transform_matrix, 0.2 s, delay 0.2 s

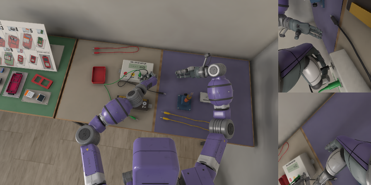R 662 -302 92, 17 95 -27, 36 -32 -87, 96, tips 15 -12 123, 21 106 124, 4 106 125, -13 107 122. L 702 -134 71, 91 -4 -41, 5 100 2, 1, tips 18 -34 107, 19 -55 108, 7 -45 63, -10 -43 55. Base. Camera 259 19 1068, 32 -8 -94, -21 -98 1
right matrix: 0.916 0.365 0.168 0.662 -0.047 -0.318 0.947 -0.302 0.399 -0.875 -0.274 0.092; gripper: 0.096; thumb: 0.015 -0.012 0.123; index: 0.021 0.106 0.124; middle: 0.004 0.106 0.125; ring: -0.013 0.107 0.122
left matrix: -0.411 0.055 0.910 0.702 0.043 0.998 -0.041 -0.134 -0.910 0.022 -0.413 0.071; gripper: 0.001; thumb: 0.018 -0.034 0.107; index: 0.019 -0.055 0.108; middle: 0.007 -0.045 0.063; ring: -0.010 -0.043 0.055
base: 0.000 0.000 0.000

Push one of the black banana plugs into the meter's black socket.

right matrix: 0.916 0.365 0.168 0.662 -0.047 -0.318 0.947 -0.303 0.399 -0.875 -0.274 0.092
left matrix: -0.411 0.054 0.910 0.702 0.043 0.998 -0.040 -0.134 -0.911 0.022 -0.413 0.065; thumb: 0.020 -0.048 0.099; index: 0.022 -0.041 0.098; middle: 0.006 -0.045 0.062; ring: -0.010 -0.043 0.056
